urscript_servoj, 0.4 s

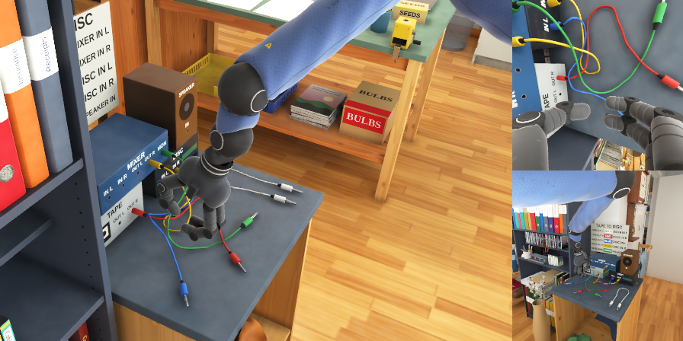R joints 105 36 -125 106 -52 -17 -20, 847 -195 97, 40 3 -92, -92 7 -40, 21, tips 0 -22 158, 15 21 160, -15 21 160. Torso joints 721. Base. Camera 370 527 873, 32 -74 -60, -89 -44 7
servoj([1.8347, 0.6267, -2.1740, 1.8584, -0.9065, -0.2937, -0.3407])
rq_move(221)
set_thumb([0.000, -0.022, 0.158])
set_index([0.015, 0.021, 0.160])
set_middle([-0.015, 0.021, 0.160])
set_torso([0.721])
set_base([0.000, 0.000, 0.0000])

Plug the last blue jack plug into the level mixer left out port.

servoj([1.7952, 0.5606, -2.1427, 1.8147, -0.9546, -0.1484, -0.6884])
rq_move(220)
set_thumb([0.000, -0.023, 0.159])
set_base([0.000, 0.000, 0.0003])
